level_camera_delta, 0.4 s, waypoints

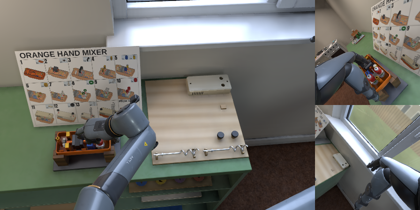R 521 606 579, 0 100 0, -40 0 92, 96, tips 17 -13 122, 29 106 123, 6 107 125, -18 107 121. L -156 857 417, -4 100 5, 99 5 -13, 91, tips 16 7 124, 29 -101 125, 6 -101 125, -13 -40 67. Camera 1011, 3 84 53, 100 -4 0

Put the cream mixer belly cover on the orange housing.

R500500500t500500500i500500500 L618475590498545500499t500500500i500500500m500500500r500500499
